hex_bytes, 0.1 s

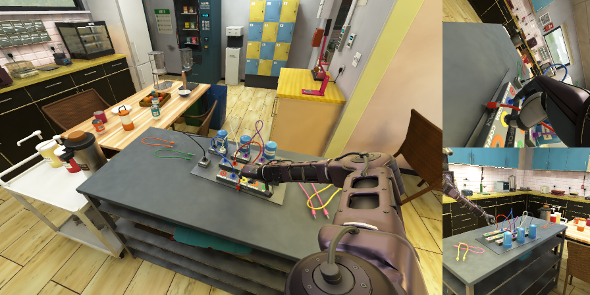R 106 590 523, -6 93 37, -88 -22 41, 15, tips 12 20 104, 13 59 105, 6 36 62, -8 34 55, -18 33 50. Base. Head -37 38. Camera 685, 0 62 79, 100 0 0

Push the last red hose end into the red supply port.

80F81F8287C180C722CF5800800800800800800800800800800800800800800800800800800800800
